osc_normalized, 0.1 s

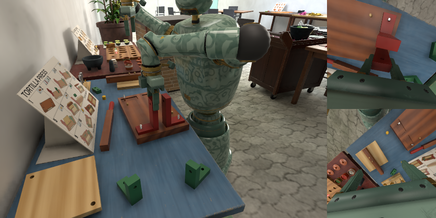R 373 -243 332, 0 0 -100, 57 82 0, 110. L 478 225 141, 1 -1 -100, 10 99 -1, 44. Base. Camera 731 789 483, -40 -76 -51, -88 48 -3

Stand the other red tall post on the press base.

[0.000, 0.000, 0.000, 0.000, 0.000, 0.000, -1.00, 0.005, 0.000, 0.000, 0.000, 0.000, 0.000, -0.05, 0.000, 0.000, 0.000]
